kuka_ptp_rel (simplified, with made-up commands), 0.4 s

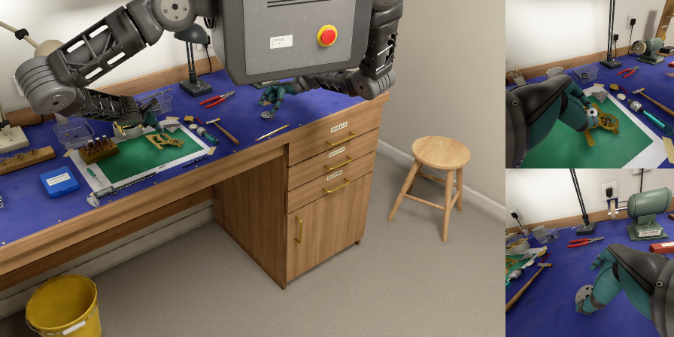R joints 13 16 -17 66 76 -48 -19, 532 -119 42, -17 69 -71, 97 24 0, 49, tips 14 3 124, 15 90 125, 6 43 74, -10 40 66. L joints -13 69 -34 108 -14 -12 109, 413 305 93, 17 -48 -86, -98 -13 -12, 5, tips 17 -33 124, 17 -62 125, 6 -45 62, -10 -43 55. Torso joints 695. Base. Camera -977 360 857, 79 -22 -57, -28 -96 -3

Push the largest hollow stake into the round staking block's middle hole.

R: PTP_REL {A1 0.80, A2 -1.49, A3 0.05, A4 -3.53, A5 0.87, A6 0.82, A7 -3.03}
R: GRIP(49.0)
L: PTP_REL {A1 11.39, A2 -12.09, A3 -10.55, A4 1.15, A5 3.57, A6 -14.28, A7 -7.54}
L: GRIP(0.0)
L: SET_thumb({thumb_x -1.3, thumb_y 0.9, thumb_z 1.0})
